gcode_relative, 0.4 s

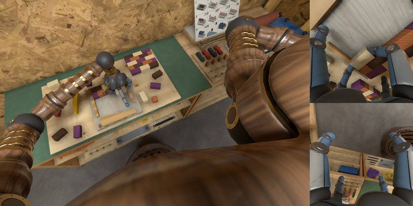R 70 -747 228, 0 0 -100, 46 89 0, 195, tips 0 -110 179, 109 0 179, 0 109 179, -109 0 179. L 598 18 58, 0 -3 -100, -6 100 -3, 68, tips 0 45 179, 124 0 173, 2 -42 178, -123 0 173. Base. Camera 91 -25 835, 39 -15 -91, -37 -93 0

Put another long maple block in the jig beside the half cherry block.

T2 G91 G1 X-0.5 Y0.6 Z4.1 A0.0 B0.0 C0.0 S70.8
T2 M100 (thumb) 0.0 7.4 1.8
T2 M100 (index) -3.6 0.0 1.5
T2 M100 (middle) 2.6 -4.6 1.2
T2 M100 (ring) 3.1 0.0 2.4
